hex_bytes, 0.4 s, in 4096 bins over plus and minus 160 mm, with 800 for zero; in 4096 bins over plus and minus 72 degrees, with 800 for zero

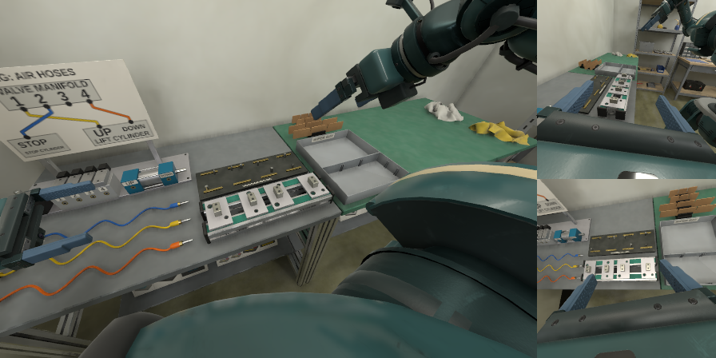R 141 147 361, -36 73 58, 85 2 52, 110. L -337 278 210, 88 7 47, 46 14 -88, 110. Base. Camera 1392, 0 69 73, 100 0 0

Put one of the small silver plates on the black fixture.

800800800800800800000800800800800800800000B059AF6D2
